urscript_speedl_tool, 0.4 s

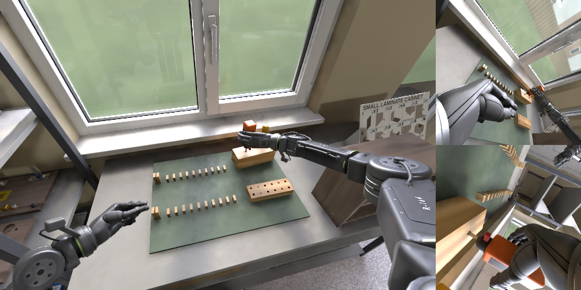R 131 501 603, -31 30 90, -95 -2 -32, 70, tips 12 -2 105, 17 80 105, 4 80 105, -11 82 102, -23 81 89. L -188 429 240, 96 1 29, 26 -43 -86, 0, tips 12 -36 105, 20 -41 105, 5 -43 105, -8 -34 54, -18 -33 48. Base. Head -14 42. Camera 1405, 0 67 74, 100 0 0

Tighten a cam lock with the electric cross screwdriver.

speedl(in_tool([-0.008, 0.000, 0.031, 0.00, 0.00, 0.00]), a=5) # right
rq_move(34) # right
set_thumb([0.000, 0.000, 0.000]) # right
set_index([0.000, 0.000, 0.000]) # right
set_middle([0.000, 0.000, 0.000]) # right
set_ring([0.000, 0.000, 0.000]) # right
set_little([0.000, 0.000, 0.000]) # right
speedl(in_tool([0.000, 0.000, -0.001, 0.00, 0.00, 0.00]), a=5) # left
rq_move(253) # left
set_thumb([0.000, 0.000, 0.000]) # left
set_index([0.000, 0.000, 0.000]) # left
set_middle([0.000, 0.000, 0.000]) # left
set_ring([0.000, 0.000, 0.000]) # left
set_little([0.000, 0.000, 0.000]) # left
set_base([0.000, 0.000, 0.000])
set_head([0.00, 0.00])
